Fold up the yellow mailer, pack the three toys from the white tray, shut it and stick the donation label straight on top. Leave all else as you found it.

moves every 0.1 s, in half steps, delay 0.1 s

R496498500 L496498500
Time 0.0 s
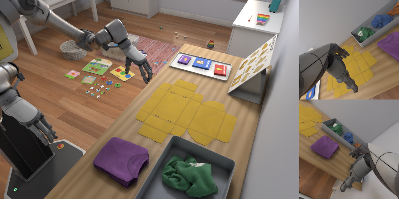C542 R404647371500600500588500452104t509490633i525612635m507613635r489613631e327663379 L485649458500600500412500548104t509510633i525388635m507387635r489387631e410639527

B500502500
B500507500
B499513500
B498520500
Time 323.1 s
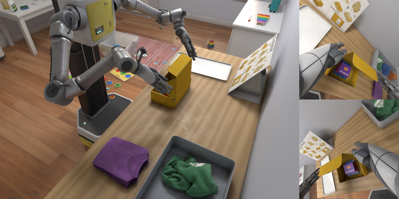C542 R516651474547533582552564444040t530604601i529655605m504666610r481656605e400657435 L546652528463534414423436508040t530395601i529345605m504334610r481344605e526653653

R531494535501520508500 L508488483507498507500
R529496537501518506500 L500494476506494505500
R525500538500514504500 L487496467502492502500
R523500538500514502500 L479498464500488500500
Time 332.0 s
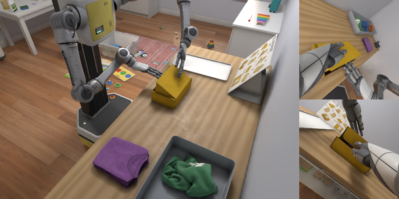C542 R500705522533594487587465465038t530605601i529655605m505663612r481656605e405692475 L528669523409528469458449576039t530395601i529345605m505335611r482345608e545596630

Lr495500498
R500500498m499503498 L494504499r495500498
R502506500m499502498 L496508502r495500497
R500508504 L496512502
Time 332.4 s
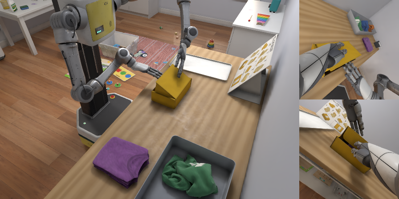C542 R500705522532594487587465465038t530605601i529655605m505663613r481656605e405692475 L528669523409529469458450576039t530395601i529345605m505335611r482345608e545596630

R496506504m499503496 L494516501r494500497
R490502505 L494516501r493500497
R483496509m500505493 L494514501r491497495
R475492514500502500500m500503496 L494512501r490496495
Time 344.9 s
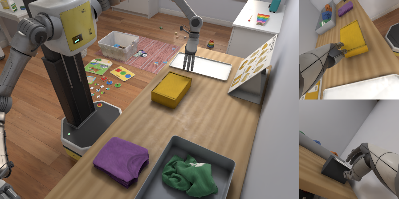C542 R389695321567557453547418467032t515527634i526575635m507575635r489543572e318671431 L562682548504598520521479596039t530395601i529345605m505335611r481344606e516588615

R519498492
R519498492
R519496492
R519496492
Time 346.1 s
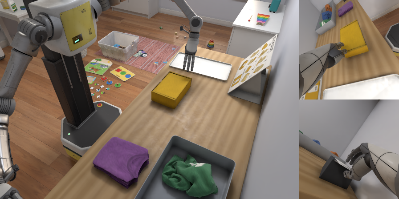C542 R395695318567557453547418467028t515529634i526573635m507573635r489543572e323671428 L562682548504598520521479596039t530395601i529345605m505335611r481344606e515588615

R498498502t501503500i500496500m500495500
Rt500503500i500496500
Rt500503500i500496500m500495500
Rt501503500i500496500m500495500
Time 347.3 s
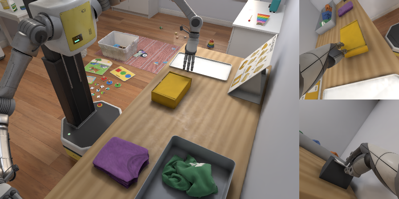C542 R395694318567557452547418467003t517539634i526558635m507558636r489543572e323671428 L562682548504598520521479596039t530395601i529345605m505335611r481344606e516588615

Rt501508497i499498498m500494497r500500499
Rt502517494i498495497m499491496r500500497
Rt503523491i498493496m499489494
Rt502519493m499488494r500500497
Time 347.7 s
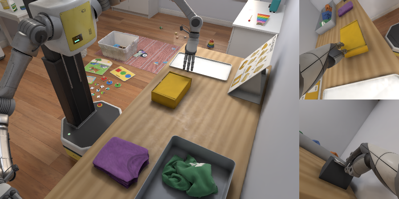C542 R395694318567557452547418467000t517542633i525557634m507558636r489544570e323671428 L562682548504598520521479596039t530395601i529345605m505335611r481344606e516588615

Rt501517494i498492497m499487494r500500497
Rt501516494r500500497
Rt501516494m498487493r500500497
R500502502502500502500t501516494r500501497
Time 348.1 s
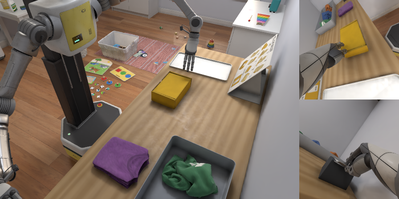C542 R395694318567557452546418467000t517543633i525556634m508557636r489544566e323671428 L562682548504598520521479596039t530395601i529345605m505335611r481344606e516588615

R496494504503500506500t501516494r500501497
R491484507507500511500t501516494r500501497
R485474511509500513500t500516494r500501497
R476464516507500513500t500515494
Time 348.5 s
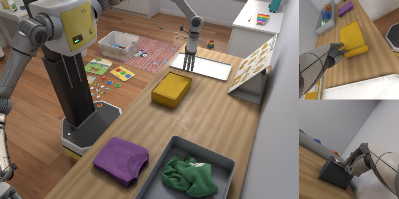C542 R394692318563563455551422464000t518544633i525556635m507555635r489545562e318667427 L562682548504598520521479596039t530395601i529345605m505335611r481344606e516588615

R475458516503500510500t500516494m498490495r500501498
R475454514503500508500t500516494m498492496r500501499
R477454514503500506500t500516494
R476452516504500504500t500516494
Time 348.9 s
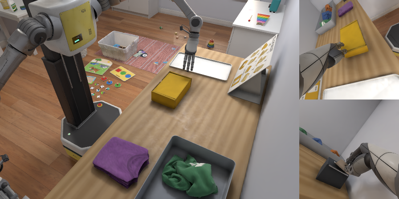C542 R389684321559568456556426462000t517544633i525556635m506554634r489546560e309660428 L562682548504598520521479596039t530395601i529345605m505335611r481344606e515588615

R476452516502500502500t500516494
R477450514t500516493
R479448512498500498500t499516493
R481444512497500494500t499516493
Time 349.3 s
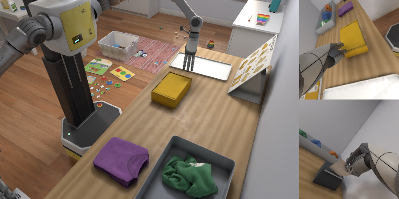C542 R384675324558569457557428461000t518544633i525556635m505554634r489546560e301652429 L562682548504598520521479596039t530395601i529345605m505335611r481344606e516588615

R481444512495500492500t499516494
R481448512495498492500t499516494
R487466509497498494500t498516493
Rt498516493
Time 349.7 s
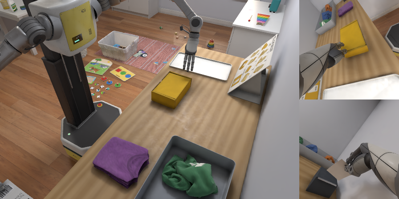C542 R380664326562565455553424464000t517544633i525556635m505554634r489546560e296648432 L562682548504598520521479596039t530395601i529345605m505335611r481344606e516588615

Rt498516493
Rt498516494
R501498506t498516494
R514498521t497516494
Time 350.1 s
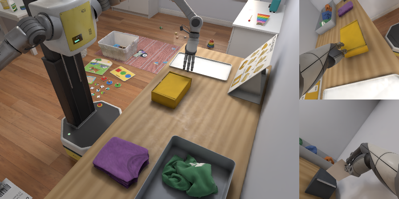C542 R381664326562564455553423464000t517544633i525556635m505554634r489546560e296649432 L562682548504598520521479596039t530395601i529345605m505335611r481344606e516588615

R529498537t497516494m501493497
R538500546498500498500t497516494
R540500548t497516493
R540500548498500498500t497516493m499493496
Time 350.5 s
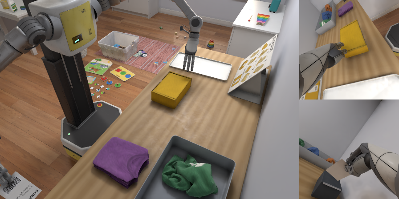C542 R388664334562563454552423464000t517544633i525556635m508554635r489546560e295653436 L562682548504598520521479596039t530395601i529345605m505335611r481344606e516588615

R538500548t497516493
R538500548500500498500t496516494
R538500548t496516494
R538500548498500498500t496516494
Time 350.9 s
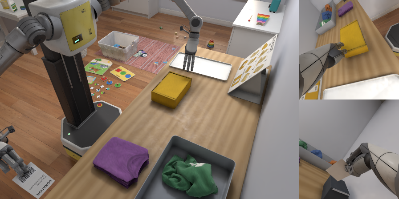C542 R395664342563563454551422464000t517544633i525556635m507554635r489546560e295656439 L562682548504598520521479596039t530395601i529345605m505335611r481344606e516588615

R538500548t496516493
R538500546t496516493i499493497
R542500548500500498500t496516493
R557500559t496516493
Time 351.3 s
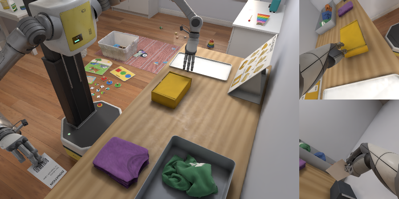C542 R403665352563562453551422464000t517544633i525556634m507554635r489546560e296661443 L562682548504598520521479596039t530395601i529345605m505335611r481344606e516588615

R574500573498498496500t496516493
R586502576t496516493
R592502570498500496500t495516493e550546498
R597500563t495516494e559544489
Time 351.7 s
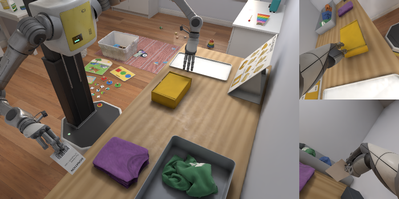C542 R419665366564560453549420465000t517543633i525556634m507554635r489546560e302669446 L562682548504598520521479596039t530395601i529345605m505335611r481344606e516588615

R595500557498500498500t495516494e568542486
R580498545498500498500t495516494e560534485
R561498532t495516494
R552498525t495516493i499494497
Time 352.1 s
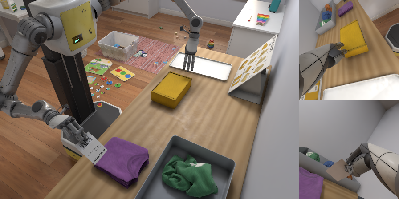C542 R439666377565559451547419465000t517543633i525556634m507554635r489546560e317679443 L562682548504598520521479596039t530395601i529345605m505335611r481344606e516588615

R554498527500498498500t495516493
R571498538t495516493
R588498550498500498500t495515494i498494498
R593498562498500498500t495515494
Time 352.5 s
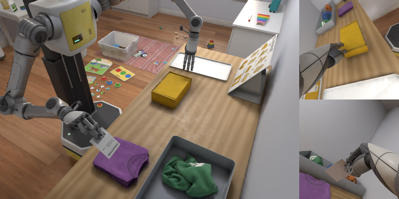C542 R454666385565558451547418466000t518544633i526556634m507554635r489546560e331685442 L562682548504598520521479596039t530395601i529345605m505335611r481344606e515588615

R588498570498500496500t494515494e589540518
R581498579t494516494
R573498583498500498500t494516494i499493497
R558498571t494516494
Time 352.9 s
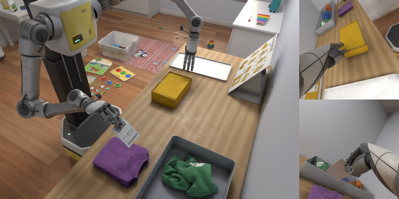C542 R472666401566556450545417466000t517543633i525556634m507554635r489546560e348694448 L562682548504598520521479596039t530395601i529345605m505335611r481344606e515588615

R541498556t494516493
R532500549500498498500t494516493e538514523
R530500547t494516493e536512523
R530500549t494516494e538512527
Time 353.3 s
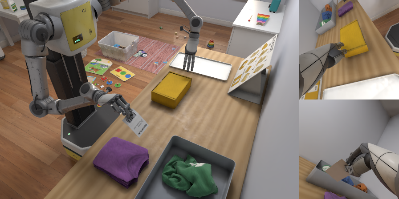C542 R480666412567555450544417467000t517543633i526556634m507554635r489546560e357697454 L562682548504598520521479596039t530395601i529345605m505335611r481344606e515588615

R530498549500500498500t494516494e538512529
R530498551t494516494
R529498553t494516494i498494498
R536500571498500498500t494516494e542510542
